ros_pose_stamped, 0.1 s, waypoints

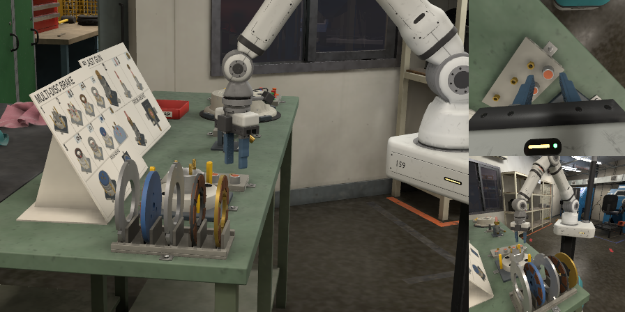R 479 -271 67, 0 0 -100, -7 100 0, 42. Base. Camera 1468 1197 545, -54 -80 -25, -83 55 2
pose: {position: {x: 0.4787, y: -0.2712, z: 0.0665}, orientation: {x: -0.035, y: 0.999, z: -0.001, w: 0.000}}
gripper: {position: 0.0424}
base: {forward: 0.0000, left: 0.0000, turn_left: 0.000}

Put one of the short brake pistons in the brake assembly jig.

pose: {position: {x: 0.4826, y: -0.2688, z: 0.0523}, orientation: {x: -0.191, y: 0.982, z: -0.005, w: 0.004}}
base: {forward: 0.0001, left: -0.0001, turn_left: 0.001}
